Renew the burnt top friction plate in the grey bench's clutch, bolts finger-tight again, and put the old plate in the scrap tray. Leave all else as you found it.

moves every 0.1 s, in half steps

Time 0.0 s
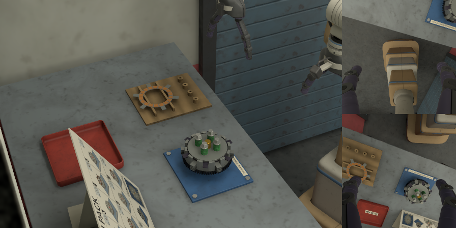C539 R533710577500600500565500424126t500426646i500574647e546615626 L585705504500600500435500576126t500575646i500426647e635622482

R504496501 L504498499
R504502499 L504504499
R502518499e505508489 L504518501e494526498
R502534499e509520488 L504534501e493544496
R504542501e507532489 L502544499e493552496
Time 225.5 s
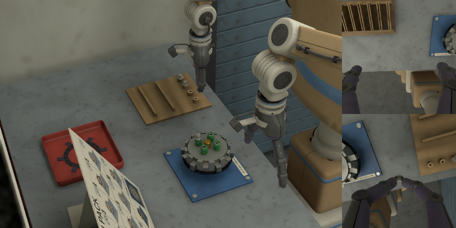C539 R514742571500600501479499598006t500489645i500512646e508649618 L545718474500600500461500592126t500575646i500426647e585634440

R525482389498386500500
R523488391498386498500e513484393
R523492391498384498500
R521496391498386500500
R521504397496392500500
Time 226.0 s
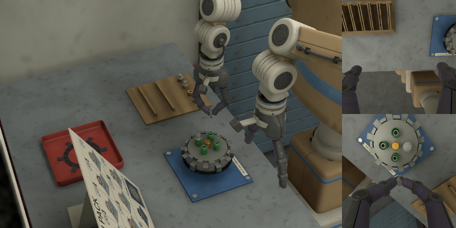C539 R520739540500600501404500527006t500489645i500512646e513645588 L545718473500600500461500592126t500575646i500426647e585634440

R520510409496404500500
R511522445498440500500
R503532480498474502500
R500520498
R500506504
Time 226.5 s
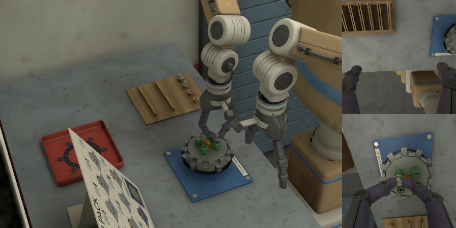C539 R523745526500600501403500477006t500489645i500512646e518649574 L545718473500600500461500592126t500575646i500426647e585634440

R500498504498500500500
hold
hold
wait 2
R500498504
R500498506
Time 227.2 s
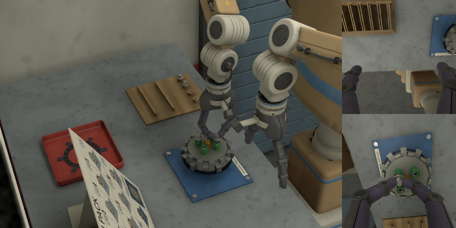C539 R522746526500600500403500477006t500489645i500512646e517649574 L545718473500600500461500592126t500575646i500426647e585634440

hold
hold
hold
R502504502
R504512502
R504514502
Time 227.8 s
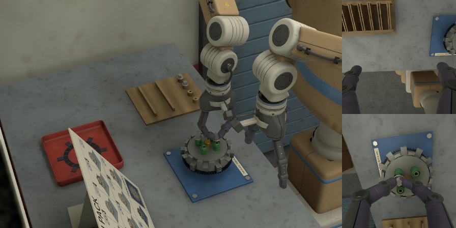C539 R522747527500600500403500477006t500489645i500512646e517650574 L545718473500600500461500592126t500575646i500426647e585634440

R502512502
R502508504
hold
hold
R502500504500550500500
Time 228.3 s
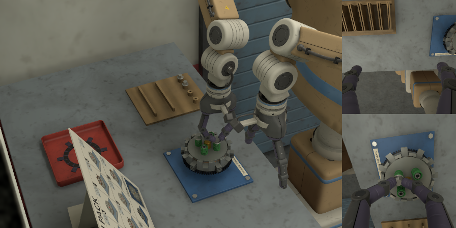C539 R523749526500600500403499477006t500488646i500511646e517651574 L545718473500600500461500592126t500575646i500426647e585634440

R502500504500600498500
R500500504500614498500
R502500504502618500500
R502500504500620500500
R502500504500618498500e492522502
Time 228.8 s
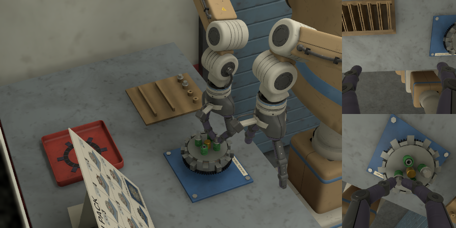C539 R523749527499600500431499572006t500488646i500511646e514657575 L545718473500600500461500592126t500575646i500426647e585634440

R502500504500618498500e498506500
R502500502500618500500
R502500502500620500500e500500500
R502500502500616500500
R502500502500618500500e500500500
